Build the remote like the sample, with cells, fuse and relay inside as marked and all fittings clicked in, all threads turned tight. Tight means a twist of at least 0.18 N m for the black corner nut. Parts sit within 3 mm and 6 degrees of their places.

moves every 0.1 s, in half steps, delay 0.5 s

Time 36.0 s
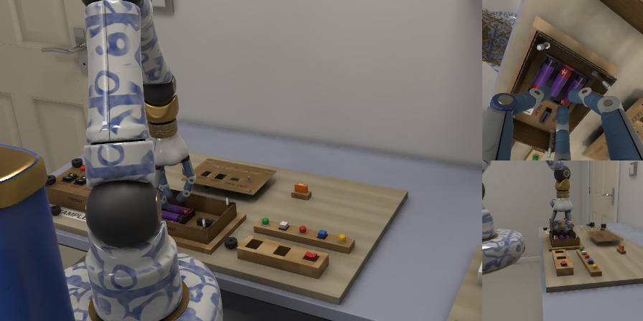C526 R447674566500600500549500587024t500474646i515509647m486508647e443551509

hold
hold
B500504500
B500510500
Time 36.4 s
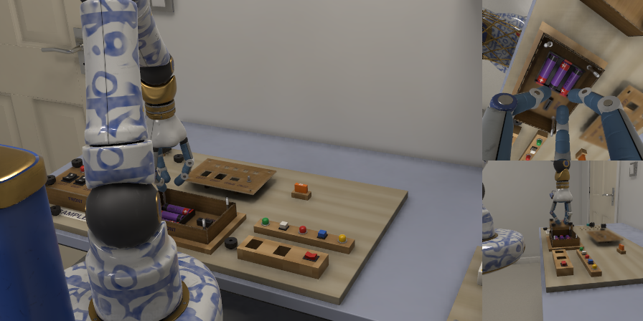C526 R447664566500600501549500587024t500474646i515509647m486508647e443548503

B500517500
B500524500
B500530500
B500535500
B500540500
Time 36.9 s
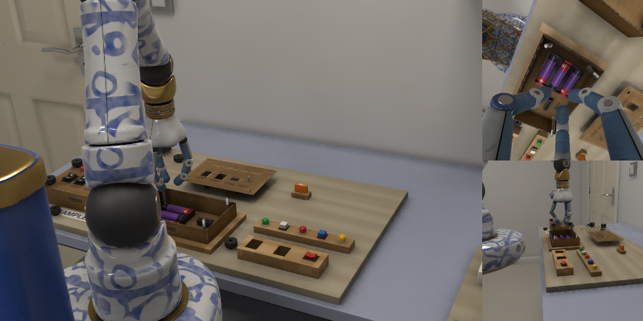C526 R446664566500600500549500587024t500474646i515509647m486508647e443548504

B500544500
B500546500
B500548500
B499549500
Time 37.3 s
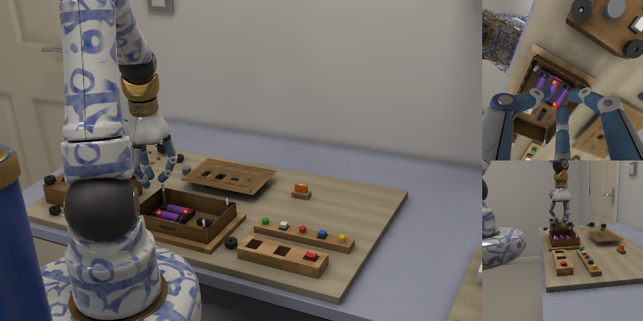C526 R436664571500600500549500587024t500474646i515509647m486508647e434548508

B499548500
B500547500
B500544500
B500540500
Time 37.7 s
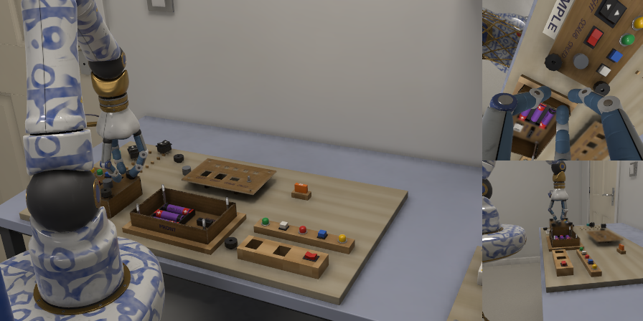C526 R419664581500600500549500587024t500474646i515509647m486508647e417548518

B500536500
R502498499 B500531500
B500525500
B500518500
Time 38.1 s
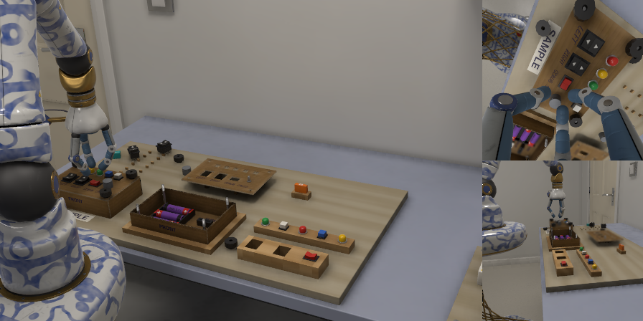C526 R400664591500600500549500587024t500474646i515509647m486508647e399548528

B500512500
hold
hold
hold
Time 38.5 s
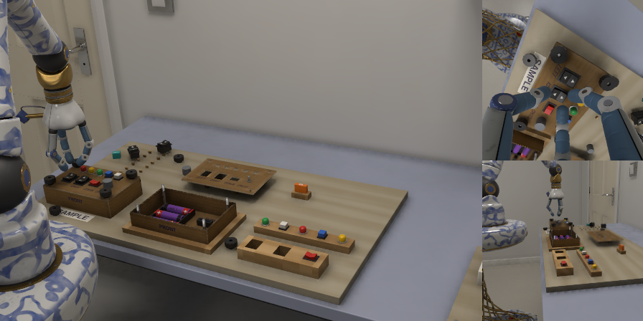C526 R387664598500600500549500587024t500474646i515509647m486508647e385548535

hold
hold
R510494524501492497500t500501500i507504500m492505500
R520490553504484494500
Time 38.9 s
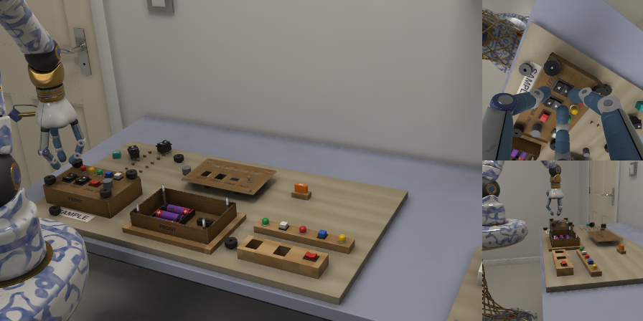C526 R383664600500600500549500587024t500474646i515509647m486508647e380548538

R527494578503476489500
R532498592503470487500
R535498599504468487500
R538498600504468487500i501500500
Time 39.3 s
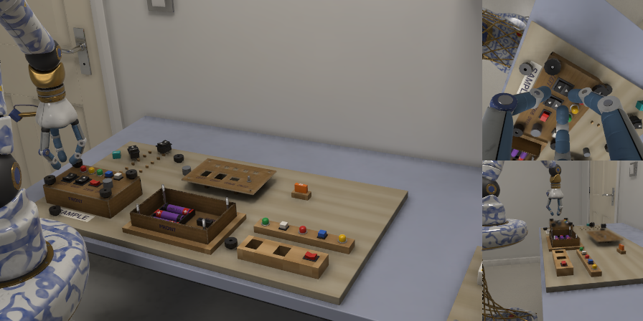C526 R383664600500600500549500587024t500474646i515509647m486508647e380548538

R538500600503468485500
R535506599503468485500
R532528589502470486500
R527552574503476487500
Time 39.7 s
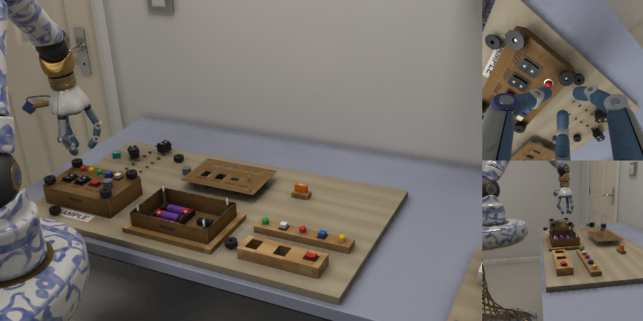C526 R390663619507600503530495595034t500475646i521513647m478513647e380553548

R517562545503486492500
R507558519503494496500
R503534505
R500512500
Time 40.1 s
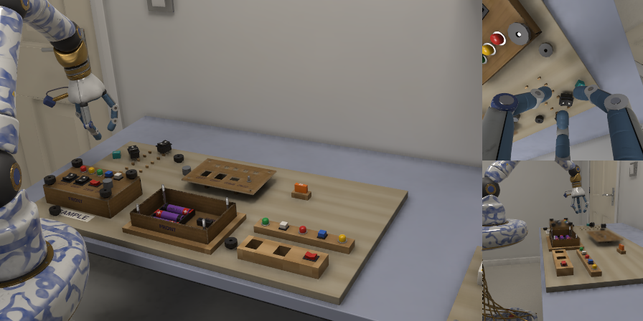C526 R397663638515599506509493599035t500475646i522513647m478513647e382564561

hold
hold
R500518500
R500538500500498500500
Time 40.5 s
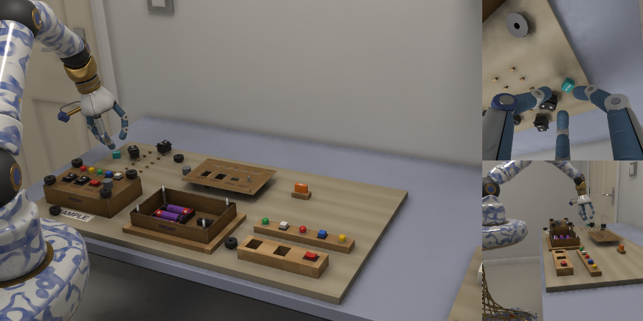C526 R401676648520598508497492600035t500475646i522512647m478513647e383576571

R501540502
R502528499
R502514499
hold
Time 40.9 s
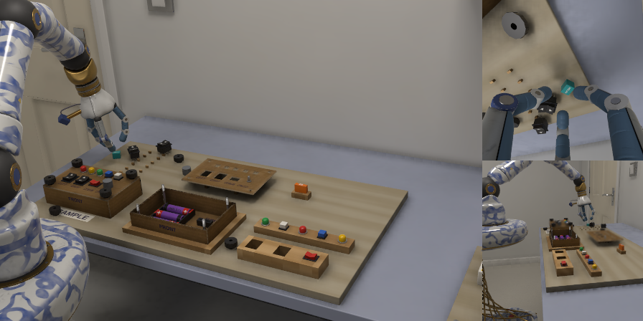C526 R401677649520597509497491600035t500475646i522512647m478513647e383576571

hold
hold
Rt500505500i495498500m505497500
hold
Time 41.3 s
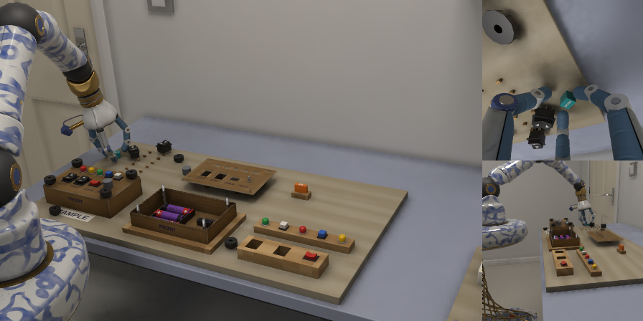C526 R401684648520597509496492600035t500475646i522512647m478513647e383580574

Rt500505500i495497500m505497500
Rt500505500i495497500m505497500
Rt500504500i495497500m505497500
Rt500505500i500500499m501500499
Rt500505500i500500499m500500499
Rt500505500
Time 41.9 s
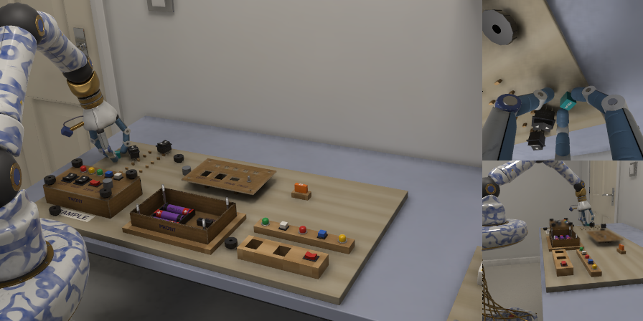C526 R401684649520597509496491600026t500479646i518511647m482511647e383580574

Rt500505500
Rt500505500
Rt500505500
Rt500505500
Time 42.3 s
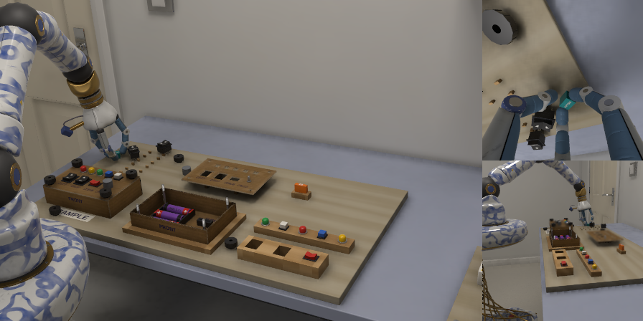C526 R401684649520597509496491600020t500485646i517509647m483509647e383580574

Rt500501500i498500500m502499500
Rt500502498i494497497m506497497
Rt500505496i490494495m510494495
Rt500507496i488493494m512494494
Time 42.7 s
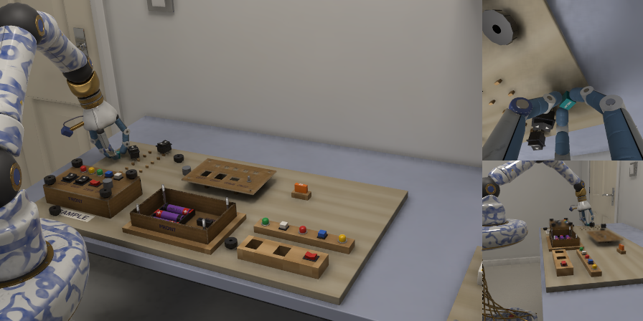C526 R401684649520597509496491600017t500491647i517509647m482510647e383580574

R500494500i489495495m511495495
R500482500
R499480498
R499490498
